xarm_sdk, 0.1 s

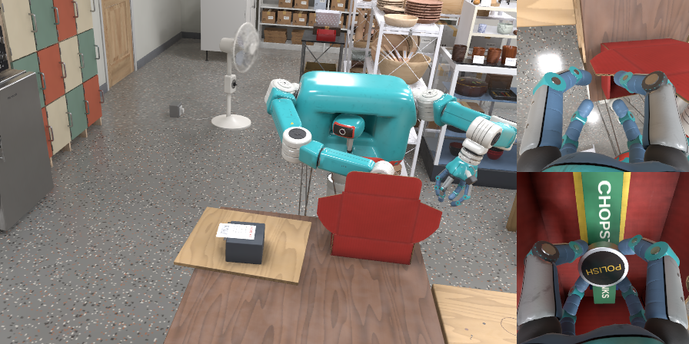R 462 58 52, 0 0 -100, -66 75 0, 48, tips 0 -30 123, 31 0 123, 0 31 123, -31 0 122. L 552 235 252, -1 -26 -97, 65 -73 18, 38, tips 0 26 123, 26 0 123, 0 -26 123, -26 0 123. Base. Camera 1861 -228 940, -89 -6 -45, -8 100 4
right.set_servo_cartesian([461.5, 58.4, 52.2, 179.9, -0.2, -138.7])
right.set_gripper_position(325)
right.move_thumb(0.0, -30.4, 122.7)
right.move_index(31.0, 0.0, 122.6)
right.move_middle(0.0, 31.1, 122.6)
right.move_ring(-30.6, 0.0, 122.4)
left.set_servo_cartesian([552.4, 235.1, 251.9, 169.2, 10.3, 39.8])
left.set_gripper_position(255)
left.move_thumb(0.0, 25.5, 123.0)
left.move_index(25.6, 0.0, 123.2)
left.move_middle(0.0, -25.7, 123.0)
left.move_ring(-25.8, 0.0, 123.1)
base.move(0.0, 0.0, 0.0)

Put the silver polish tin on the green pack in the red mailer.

right.set_servo_cartesian([461.7, 57.8, 43.7, 179.9, -0.2, -138.7])
right.set_gripper_position(226)
right.move_thumb(0.0, -19.4, 118.9)
right.move_index(15.0, 2.0, 117.6)
right.move_middle(-1.0, 15.1, 117.6)
right.move_ring(-14.6, 2.0, 117.4)
left.set_servo_cartesian([552.4, 235.1, 251.8, 169.2, 10.2, 39.8])
left.set_gripper_position(254)
left.move_index(26.3, 0.0, 123.5)
left.move_middle(0.0, -26.3, 123.4)
left.move_ring(-26.3, 0.0, 123.6)
